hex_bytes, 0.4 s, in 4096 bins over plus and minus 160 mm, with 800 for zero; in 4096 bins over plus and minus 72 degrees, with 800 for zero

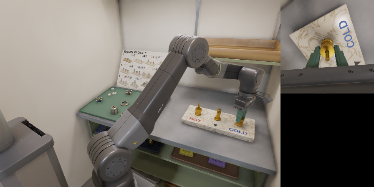R 464 540 707, 0 100 0, -79 0 -61, 32. Camera 609, -3 47 88, 100 6 0

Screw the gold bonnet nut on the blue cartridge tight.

7FC7FF804805800D5BCB0
